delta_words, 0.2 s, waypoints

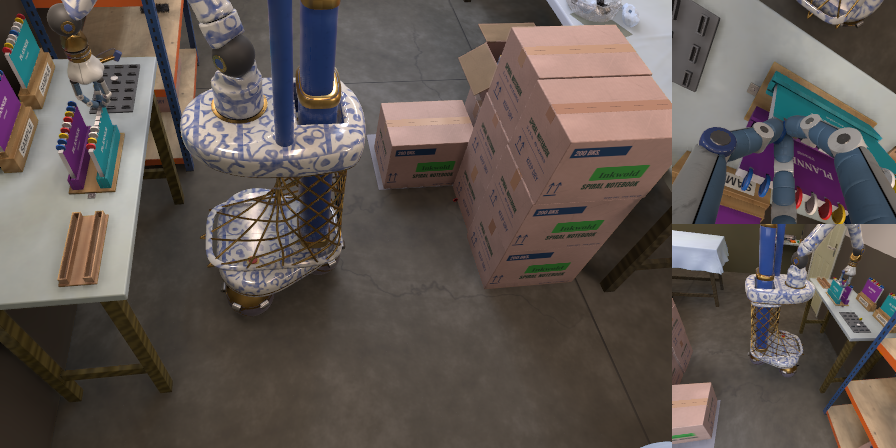R -606 992 1127, 1 100 1, 13 1 -99, 3, tips 0 -9 146, 10 4 147, -9 5 148. Base. Camera 1915, 4 80 59, 100 -6 0

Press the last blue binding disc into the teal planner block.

R down 1 tipaway 0 open 41t500530478i460479461m538479461 B500500500
